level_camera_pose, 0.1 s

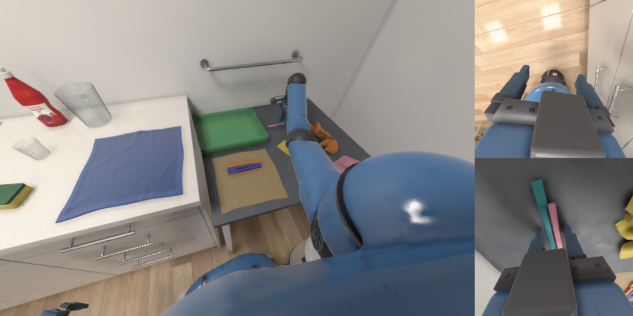R 259 541 718, -2 100 5, 25 5 -97, 42. L -560 774 -93, 0 100 0, 12 0 99, 94. Base. Head -25 50. Camera 1338, 0 77 64, 100 0 0
R565635430498600505525505403042 L360693227500600500512500599094 B500500500 E500500

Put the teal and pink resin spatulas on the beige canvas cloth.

R565635429498600505525505403040 E501501
